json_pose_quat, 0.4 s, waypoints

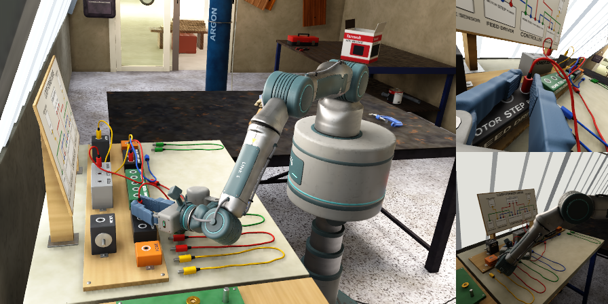R 672 343 66, 75 -65 -10, -65 -76 1, 20. Base. Camera 630 1396 655, -15 -91 -38, -99 13 7
{"arm": {"position": [0.672, 0.343, 0.066], "rotation": [0.235, 0.697, -0.257, 0.626], "gripper": 0.020}, "base": [0.000, 0.000, 0.000]}

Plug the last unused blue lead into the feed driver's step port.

{"arm": {"position": [0.638, 0.363, 0.093], "rotation": [0.213, 0.716, -0.321, 0.582]}}
